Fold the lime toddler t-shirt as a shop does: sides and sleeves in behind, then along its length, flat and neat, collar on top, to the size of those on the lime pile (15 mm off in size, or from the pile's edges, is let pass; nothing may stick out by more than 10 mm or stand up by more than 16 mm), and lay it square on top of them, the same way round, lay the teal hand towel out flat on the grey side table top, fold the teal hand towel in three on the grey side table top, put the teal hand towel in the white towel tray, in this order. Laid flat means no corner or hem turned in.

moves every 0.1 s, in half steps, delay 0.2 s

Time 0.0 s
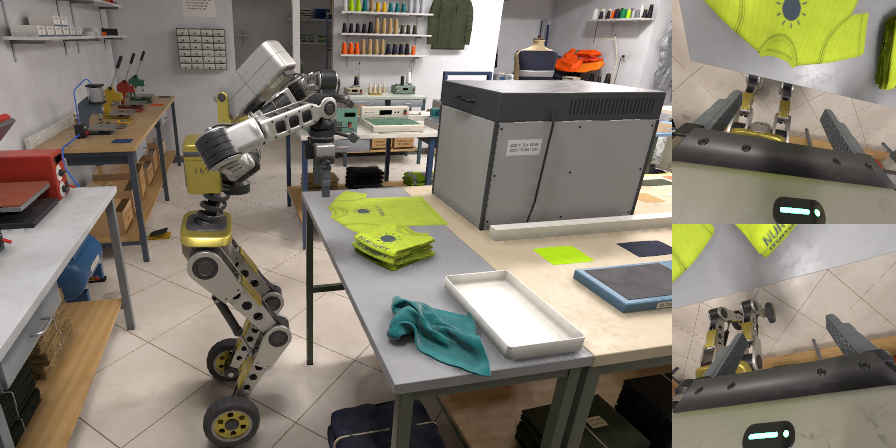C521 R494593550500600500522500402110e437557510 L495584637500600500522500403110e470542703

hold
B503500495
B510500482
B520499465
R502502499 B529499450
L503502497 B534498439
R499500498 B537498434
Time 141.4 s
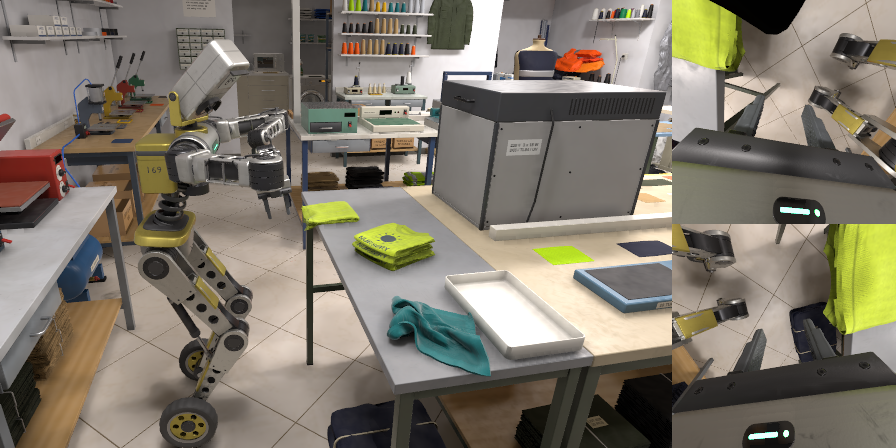C521 R458639616517598513595481523058e459579538 L448635649523597495405521477058e444577724

R532530495508502478500 L532520508501504476500
R526530494510500474505 L526520507501504473505
R525528493512498470500 L522522505502504467500
R522528492512496467504 L523522502502504465504
R521530494512496464500e482534481 L521520501501504466500
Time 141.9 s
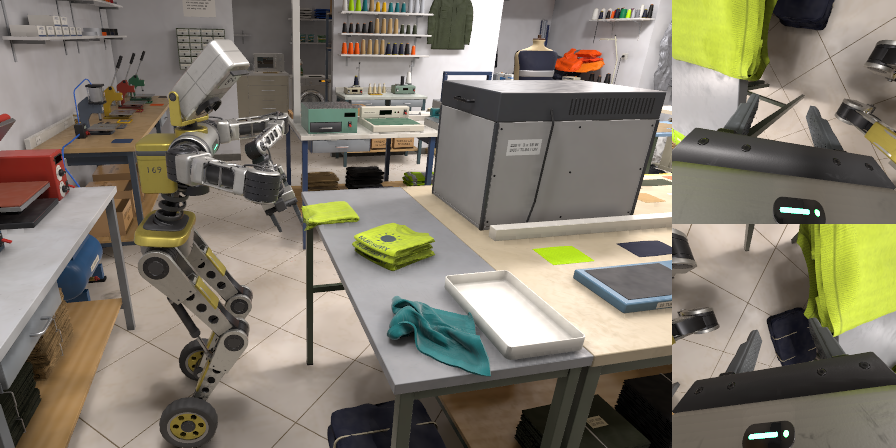C521 R467648615537591520589459520067e456586533 L456641652546589495412544481067e444581725

R516528495513496466505 L518520500501504466505
R516522495513496466500e486520486 L517518502502504465500e510524481
R515520493512496464504e474542477 L516516500503506466504
R513514494512496464500 L513512497502506467500
R509508492513496466500 L510510497501504466500
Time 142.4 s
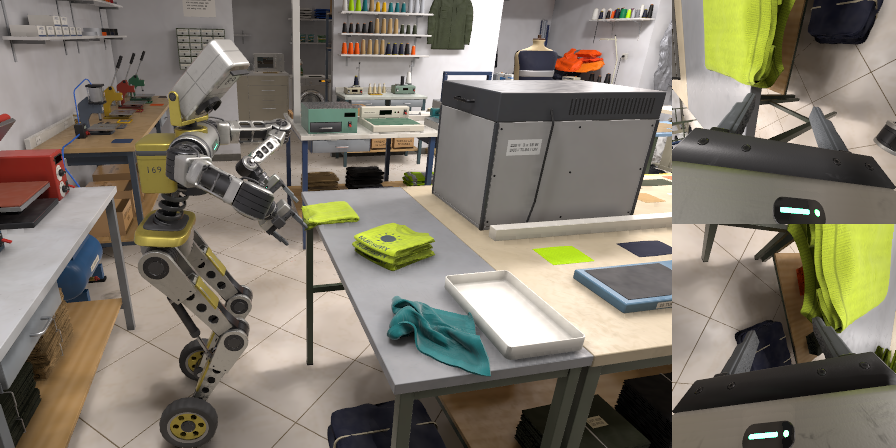C521 R472655613562571532570431517080e451594528 L461647652572570494430570485080e446588721

R508500494513494466500 L509506498502504465500
R506498492511494466503 L509504498505506465503e504538473
R506498492511492466500 L507504499506506467500e496546483
R506496495511492466500 L506504498506506467500e492550491
R505494493511492466500 L506502498506506467500e490548490
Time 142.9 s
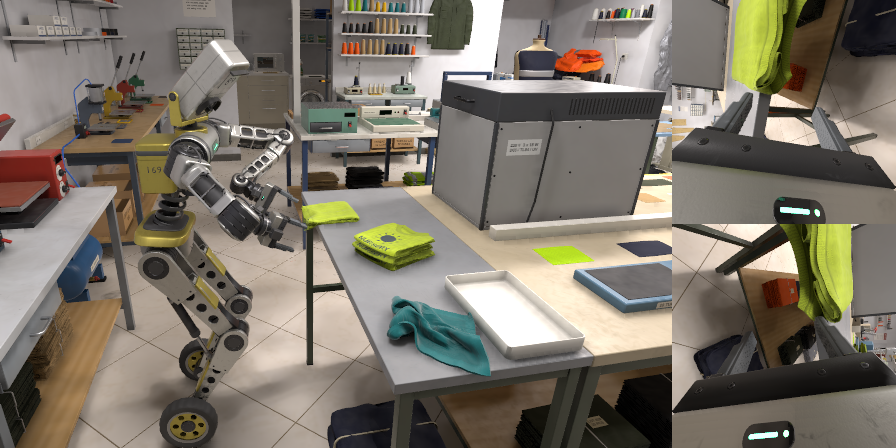C521 R474657611579545542545411510083e443605522 L464649651589544491455589491083e448596715

R503494495511492466503 L506502498506504467504e488546492
R503492497511492466500 L505502496506504467500e487544493
R503488500509492467500 L505502496508506465500e486540496
R503486500509492467500 L505502496508506465500e486538499
R502482499508494468504 L502502496506506467500e484536500
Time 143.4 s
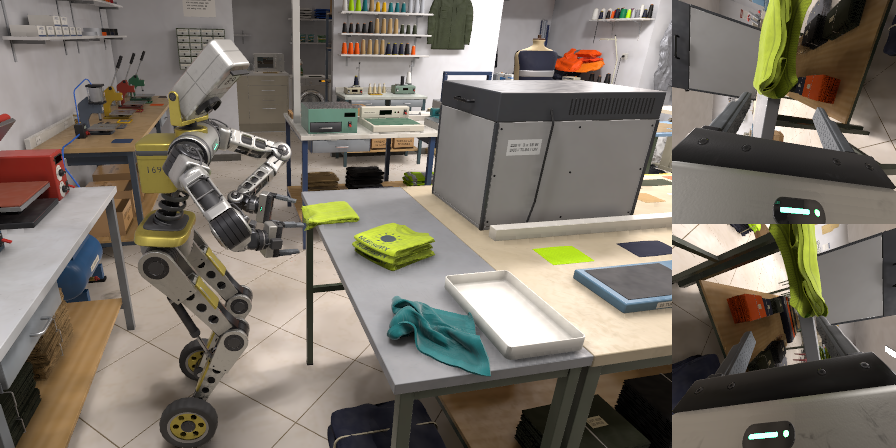C521 R475656609585513551514401503086e438611520 L465650651598514489485599498087e445609712

R500480500506494469500 L502500496504506471500e483530504
R500480500507494474500 L500500497504504473503e482526507
R501486502503496482500 L502500499503502482500e485522507
R503492500501498489500 L500500500501502489500
L500500500
